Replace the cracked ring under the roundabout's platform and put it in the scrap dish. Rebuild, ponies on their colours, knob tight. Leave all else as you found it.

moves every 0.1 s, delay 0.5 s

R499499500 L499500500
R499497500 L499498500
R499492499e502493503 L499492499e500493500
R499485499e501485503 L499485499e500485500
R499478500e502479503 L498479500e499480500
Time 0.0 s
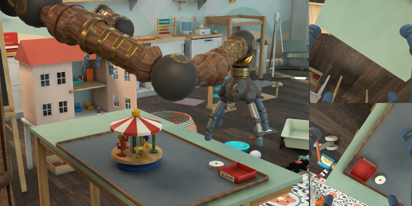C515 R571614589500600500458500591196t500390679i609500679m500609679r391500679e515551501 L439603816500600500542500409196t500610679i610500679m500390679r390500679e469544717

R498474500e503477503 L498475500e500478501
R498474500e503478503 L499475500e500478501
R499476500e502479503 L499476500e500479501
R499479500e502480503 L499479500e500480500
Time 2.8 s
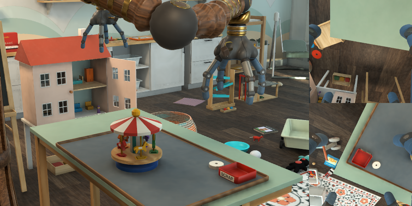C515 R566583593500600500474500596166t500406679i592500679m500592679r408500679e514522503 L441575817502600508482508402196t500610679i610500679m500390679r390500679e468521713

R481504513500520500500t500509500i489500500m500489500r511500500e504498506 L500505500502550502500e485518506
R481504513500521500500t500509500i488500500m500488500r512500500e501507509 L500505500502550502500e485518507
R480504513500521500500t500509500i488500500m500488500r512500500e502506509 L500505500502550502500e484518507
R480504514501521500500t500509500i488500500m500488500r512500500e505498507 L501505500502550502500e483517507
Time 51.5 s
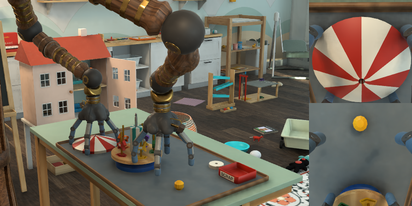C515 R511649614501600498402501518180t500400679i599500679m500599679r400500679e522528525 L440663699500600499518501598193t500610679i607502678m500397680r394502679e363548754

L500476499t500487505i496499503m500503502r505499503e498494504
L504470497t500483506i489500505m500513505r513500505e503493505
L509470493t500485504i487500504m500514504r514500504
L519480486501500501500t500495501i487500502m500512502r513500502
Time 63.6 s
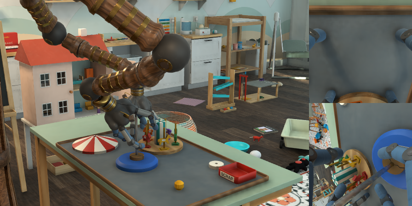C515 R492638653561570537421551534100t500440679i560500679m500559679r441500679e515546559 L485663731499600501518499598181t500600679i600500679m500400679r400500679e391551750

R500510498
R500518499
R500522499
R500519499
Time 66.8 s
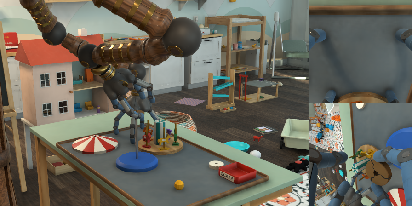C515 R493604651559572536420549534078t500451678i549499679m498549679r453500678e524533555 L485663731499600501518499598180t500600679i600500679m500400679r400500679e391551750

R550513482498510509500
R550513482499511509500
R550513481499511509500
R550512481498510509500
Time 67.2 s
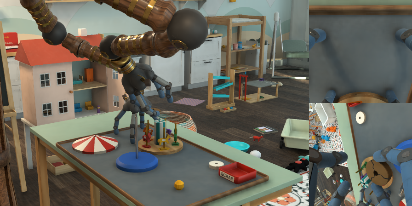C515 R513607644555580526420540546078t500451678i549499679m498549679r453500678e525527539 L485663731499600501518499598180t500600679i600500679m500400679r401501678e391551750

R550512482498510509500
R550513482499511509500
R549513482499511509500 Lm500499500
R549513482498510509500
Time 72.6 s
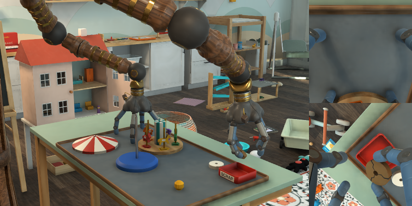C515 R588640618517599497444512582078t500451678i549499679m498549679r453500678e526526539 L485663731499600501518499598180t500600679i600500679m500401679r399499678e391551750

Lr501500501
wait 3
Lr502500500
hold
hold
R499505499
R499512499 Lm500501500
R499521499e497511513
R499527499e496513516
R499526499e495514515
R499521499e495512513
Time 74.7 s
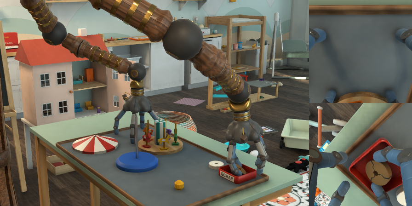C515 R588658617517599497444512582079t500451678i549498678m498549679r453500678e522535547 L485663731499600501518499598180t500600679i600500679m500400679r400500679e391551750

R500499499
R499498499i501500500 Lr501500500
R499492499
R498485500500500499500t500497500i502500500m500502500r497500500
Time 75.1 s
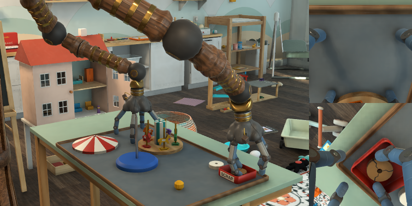C515 R589657617517599497444512582089t500446679i554500679m500554679r446500679e522535548 L485663731499600501518499598180t500600679i600500679m500400679r400500679e391551750

R495477504500498496500
R490474510500496493500t500498500i502500500
R484482516499495489500
R479493521499494485500e500499500 Lr500501499
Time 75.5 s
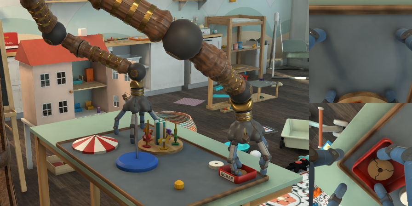C515 R590656617517599496444512582095t500443679i557500679m500558679r443500679e523534547 L485663731499600501518499598180t500600679i600500679m500400679r400500679e391551750

R477499523499493483500e499504505
R478499523499493483500
R478499523500493484500
R478498523500493484500
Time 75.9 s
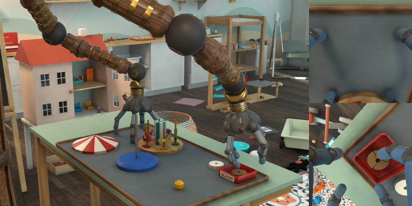C515 R586647621528596497442519579100t500440679i559500679m500559679r440500679e524530541 L485663731499600501518499598180t500600679i600500679m500400679r400500679e391551750

R478498522499493484500 Lr500500501
R480499521499494484500 Lm500500501
R485499516500496488500
R490500510500497493500
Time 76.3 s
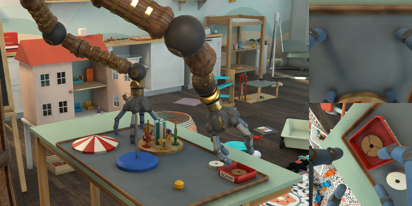C515 R578646632551586500441535573100t500440679i559500679m500559679r440500679e523533542 L485663731499600501518499598180t500600679i600500679m500400679r400500678e391551750

R496499503500498496500
Lm501500499
hold
hold
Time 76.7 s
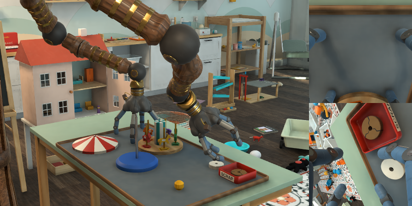C515 R570645641568573505444548567100t500440679i559500679m500559679r440500679e520539548 L485663731499600501518499598180t500600679i600500679m500400679r400500679e391551750

hold
hold
hold
R500500498
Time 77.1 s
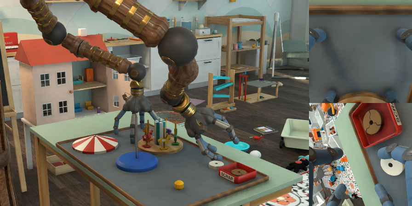C515 R569645642570571506444550566100t500440679i559500679m500559679r440500679e519540549 L485663731499600501518499598180t500600679i600500679m500400679r400500679e391551750

Lr500499500
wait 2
R499504500e500500507
R499510500
R499517499
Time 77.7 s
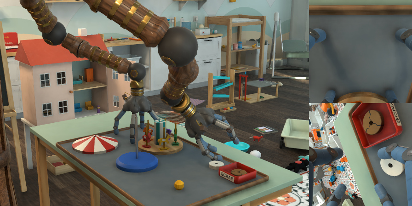C515 R569645642570571506444550566100t500440679i559500679m500559679r440500679e519540549 L485663731499600501518499598180t500600679i600500679m500400678r400500679e391551750

R499522499
R499519499
R499513499t500502500i497500500m500497500r502500500
R498507499r503500500
R498503499500500500500t500503499i495500499m500495499r505500499 Lr499500499
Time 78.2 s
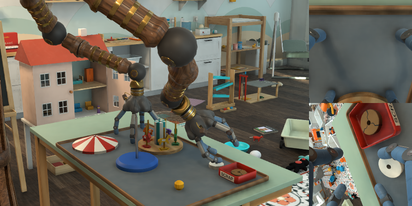C515 R569650642570571506444550566100t500440679i559500679m500559679r440500679e518542551 L485663731499600501518499598180t500600679i600500679m500400678r400500679e391551750

R498501499t500504500i496500500m500496500r504500500
R498501500t500504500i496501500m501496500r504500500
R498501500t500504501i496501501m501496501r504500501 Lm499500500
R498501499t500506500i494501500m501494500r506500500 Lr500500501
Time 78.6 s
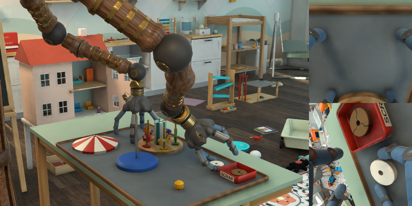C515 R569656642570571506444550566096t500442679i557500679m500557679r441500679e516545553 L485663731499600501518499598181t500600679i600500679m500400678r400500679e391551750

R498501498t500510500i490501500m501490500r511500500 Lm499500501
R498501499t500501499i497501499m501497499r502500499
R498501499t500499499i498501499m501498499r501500499
hold
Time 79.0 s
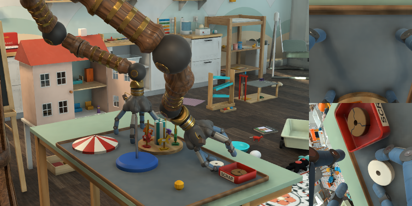C515 R568657642570571506444550566087t500446679i553499679m499553679r446500679e516546553 L485663731499600501518499598180t500600679i600500679m500400678r400500678e391551750

Rt500499500r499500500
R499498499 Lm501500500
R499492499
R499482499 Lm501500499
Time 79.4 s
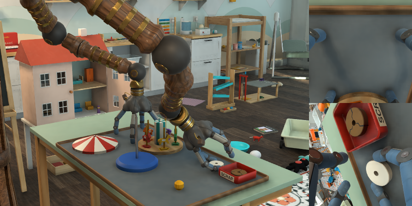C515 R568658642570571506444550566079t500451678i549498678m498549679r452500678e515546553 L485663731499600501518499598181t500600679i600500679m500400679r400500679e391551750

R496468500e511483493 Lr500501500
R492456500500499500500
R483452501499497500500
R474452503499496500500
R470453503500495500500 Lm499500500
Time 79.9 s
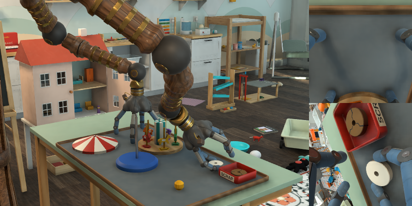C515 R567656642570571506444550566080t500450678i549498678m498549678r452500678e516545552 L485663731499600501518499598181t500600679i600500679m500400679r400500679e391551750

R470453503500495500500e511479491 Lr500500499
R470454503500495500500
R468454504500495500500
R464457504500495499500
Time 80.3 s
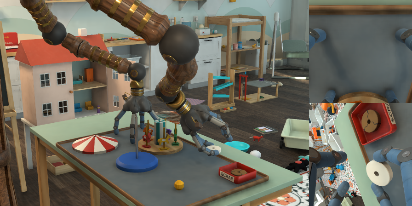C515 R562637643570571508442550564080t500450678i550498678m498549678r452500678e522535545 L485663731499600501518499598180t500600679i600500679m501400678r400500679e391551750

R460462504500495499500
R454471505500495500500 Lr501500501
R450479506499495500500e501502518
R447488507499496500500e499508524
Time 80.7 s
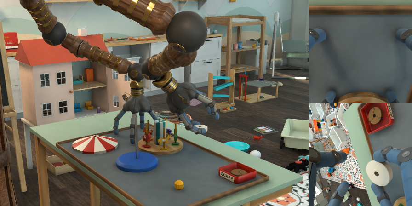C515 R548617644569571514437550560080t500450678i550498678m498549678r452500678e526527541 L485663731499600501518499598181t500600679i600500679m500400678r400500678e391551750

R445496507500496500500
R443500507500496500500
R445500506500496500500
R451500505500497500500
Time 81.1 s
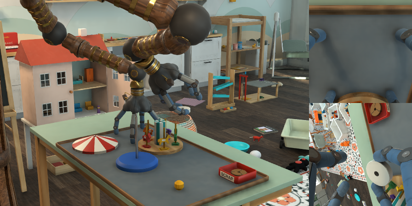C515 R530602647568571520432550554080t500450678i550498678m498549678r452500678e527525544 L485663731499600501518499598181t500600679i600500679m500400678r400500678e391551750

R460502504500497500500
R476508502
R491511500
R498508499500500500500
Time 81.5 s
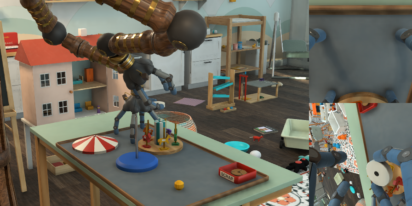C515 R506600650566571524429550550080t500450678i550498678m498549678r452500678e524533556 L485663731499600501518499598181t500600679i600500679m500400678r400500679e391551750

hold
hold
hold
hold
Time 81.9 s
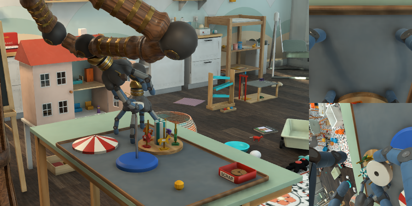C515 R492602652566571526427550547080t500450678i550498678m498549678r452500678e520539563 L485663731499600501518499598181t500600679i600500679m500400678r400500679e391551750

hold
hold
hold
Lr501501500
hold
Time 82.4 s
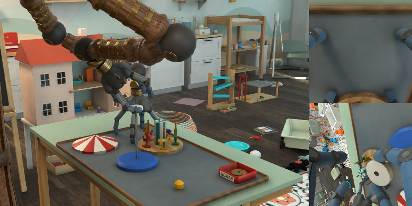C515 R491603652566571526427550547080t500450678i550498678m498549678r452500678e520539563 L485663731499600501518499598181t500600679i600500679m500400678r400500679e391551750

hold
hold
hold
hold
hold
Lr501501501
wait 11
Lr501500499
hold
hold
hold
Lm500500501
Lr501500501
Lm501500501
Lr500500501
hold
hold
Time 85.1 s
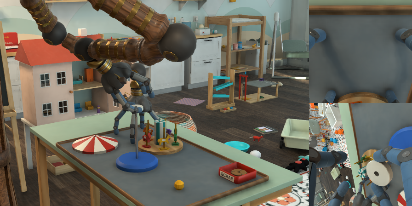C515 R491603652566571526427550547080t500450678i550498678m498549678r452500678e520539563 L485663731499600501518499598181t500600679i600500679m500400679r401500679e391551750

Lr499500500
hold
Lm501500499
hold
R499502498
R499506498 Lm499500500
R500509498
R500511498 Lr498500499
R500512498
R499513499
R499514499 Lr500501500
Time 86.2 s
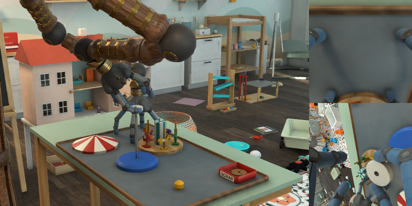C515 R491605652566571526427550547080t500450678i550498678m498549678r452500678e520539563 L485663731499600501518499598180t500600679i600500679m501400679r401500679e391551750

R499516499 Lr501500500
R499522499
R499532498
R499539498 Lr501500501
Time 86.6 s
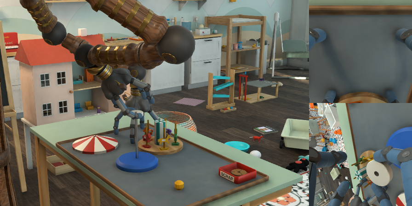C515 R492610651566571526428550547080t500450678i550498678m498549678r452500678e519541563 L485663731499600501518499598180t500600679i600500679m500400679r399500678e391551750

R499541499
R499542499
R499542498
R499538498
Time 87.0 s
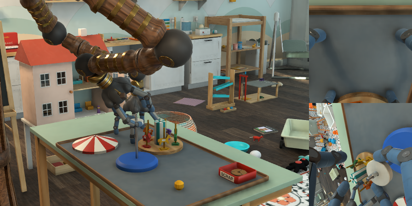C515 R492621651566571526428550547080t500450678i550498678m498549678r452500678e516544563 L485663731499600501518499598180t500600679i600500679m500400679r400500678e391551750

R499530498 Lr501500500
R500521499
R499514499
R499508499 Lr502500500
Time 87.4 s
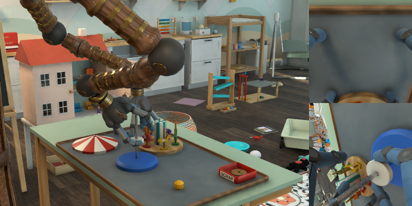C515 R492640652566570526428551547080t500450678i550498678m498549678r452500678e511551564 L485663731499600501518499598180t500600679i600500679m500400679r400500679e391551750

R501502499i500502500m502500500r499500501
R502498499t500496501i504502501m502504501r495500501
R502497500t500495501i505502501m502506501r494500501
R502497500t500494500i506501500m501507500r494500500e504496503 Lm501500500r501500501
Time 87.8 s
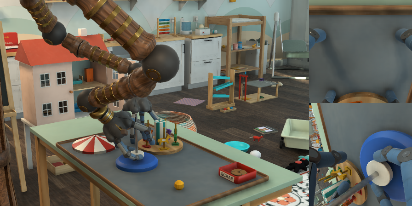C515 R491651651566571526428550547080t500450678i550498678m498549678r452500678e508555565 L485663731499600501518499598180t500600679i600500679m500400679r400500679e391551750

Rt500496500i507501500m501508500r495500500
R501499499
R500499499i503501500m501506500
R499500499 Lm499500500
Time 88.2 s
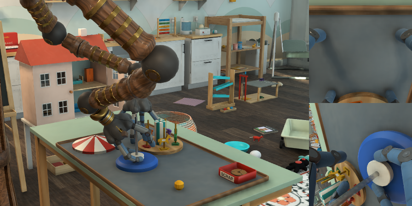C515 R492651652566571526427550547086t500447679i552499679m500552679r448500679e508554565 L485663731499600501518499598180t500600679i600500679m500400679r400500679e391551750

hold
Rm500504501 Lr501500500
Ri502500501
Ri503500501
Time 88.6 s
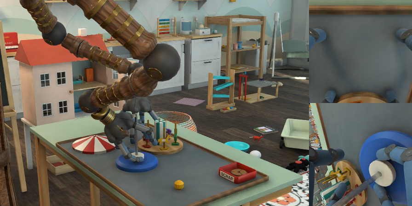C515 R493650652566571526427550547095t500443679i557500679m500557678r443500679e509553565 L485663731499600501518499598180t500600679i600500679m501400679r400500679e391551750

R499497499t500494500i509500501m500510501r494500500
R500490499t500489500i516500500m500518501r489500500
R500478499t500485500i520500499m501524499r484500500
R500463499t500483500i517500499m500517499r482500500
R500453499t500483500i515500500m500513500r482500500
R500448499t500482500i514500500m500511500r482500500
R500446499t500483500i516500500m500514500r482500500
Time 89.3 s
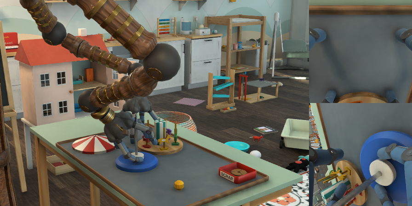C515 R492649652565571526427550547109t500437679i564500679m500566679r438500679e510553565 L485663731499600501518499598180t500600679i600500679m500400679r400500679e391551750

R500445500t500485500i515500500m500514500r484500500
R502446500500500500500t500489500 Lr501500500
R506449500499499502500 Lr500500499
R513460502496498506500t500498500 Lr500500499
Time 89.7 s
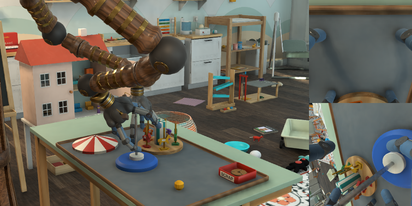C515 R492630652565571526427550547151t500415679i585500679m500586679r416500679e515546563 L485663731499600501518499598180t500600679i600500679m500400679r400500679e391551750

R523481504493497511500t500501500 Lr501500500
R529497505492496514500 Lm501500500r500500501
R531503506492496515500
R530503506492496516500
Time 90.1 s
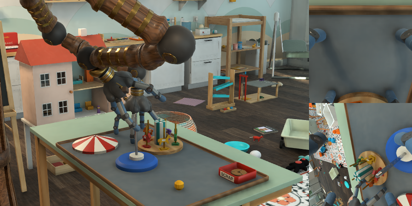C515 R493606652564573526426549546181t500399679i599500679m500599679r401500679e521538561 L485663731499600501518499598180t500600679i600500679m500400679r400500679e391551750

R530503506492495516500 Lr499500500
R531507506492495516500
R532515506492495516500
R531525506493496515500
